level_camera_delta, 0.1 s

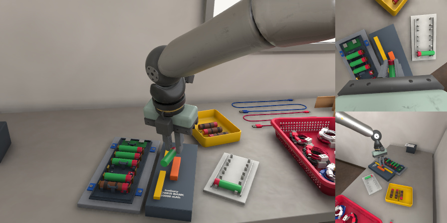R 26 387 610, 11 97 24, 91 0 -42, 16. Camera 1301, 1 43 90, 100 -3 0

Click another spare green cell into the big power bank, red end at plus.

R487500499500518500484
